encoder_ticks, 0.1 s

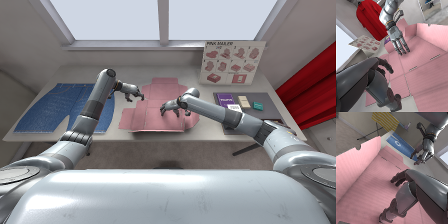R joints 35 39 -60 99 66 -49 -27, 498 -14 20, -1 1 -100, 18 98 0, 88, tips 17 -6 123, 28 99 125, 6 99 124, -17 100 121. L joints 26 28 -9 77 73 -84 -69, 588 212 65, 1 -14 -99, -18 97 -14, 40, tips 17 -8 118, 27 -84 118, 6 -44 75, -13 -40 66. Torso joints 667. Base. Camera 119 0 667, 52 0 -85, 0 -100 0
2449,2492,1367,3171,2803,1489,1740,88,17,-6,123,28,99,125,6,99,124,-17,100,121,2344,2363,1947,2927,2879,1097,1264,40,17,-8,118,27,-84,118,6,-44,75,-13,-40,66,667,0,0,2048

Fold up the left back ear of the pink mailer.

2449,2491,1367,3170,2802,1490,1740,89,17,-6,123,28,99,125,6,100,125,-18,100,121,2359,2358,1939,2891,2874,1107,1246,35,17,-12,111,27,-80,112,6,-44,74,-13,-40,67,667,0,0,2048
